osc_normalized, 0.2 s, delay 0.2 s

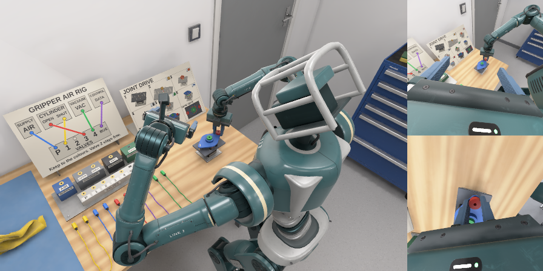R 461 -92 909, 0 -1 -100, -87 -49 1, 25. L 317 238 1285, 57 -70 -43, -81 -54 -21, 110. Base. Camera -188 565 1818, 53 -46 -71, -64 -77 2

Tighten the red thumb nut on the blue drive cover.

[-0.004, 0.000, -0.001, -0.002, 0.001, -0.334, 1.00, 0.000, 0.000, 0.000, 0.000, 0.000, 0.000, -1.00, 0.000, 0.000, 0.000]
